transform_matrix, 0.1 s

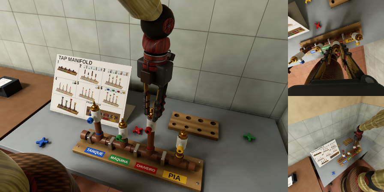R 290 -373 255, 0 0 -100, -61 -80 0, 27. Base. Camera -177 -322 638, 82 -4 -57, -4 -100 2
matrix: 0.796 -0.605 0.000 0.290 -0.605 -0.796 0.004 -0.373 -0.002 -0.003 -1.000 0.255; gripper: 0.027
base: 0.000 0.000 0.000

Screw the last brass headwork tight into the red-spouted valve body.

matrix: 0.785 -0.620 -0.001 0.290 -0.620 -0.785 0.004 -0.374 -0.004 -0.002 -1.000 0.255; gripper: 0.041
